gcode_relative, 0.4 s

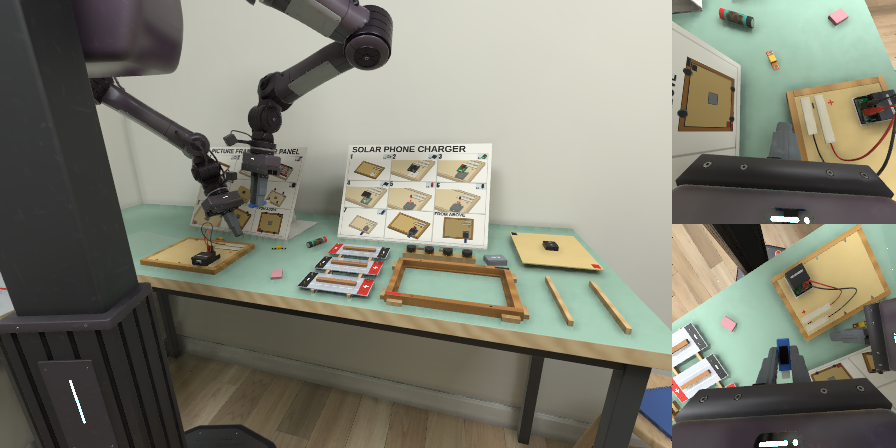R 288 -193 153, -14 17 -97, 71 71 2, 17. L 376 -102 38, -30 -43 -85, -82 57 0, 0. Base. Camera -569 -408 356, 95 1 -31, 0 -100 -4

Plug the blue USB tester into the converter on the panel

T1 G91 G1 X-68.4 Y74.6 Z-46.9 A0.1 B1.0 C12.4 S0.0
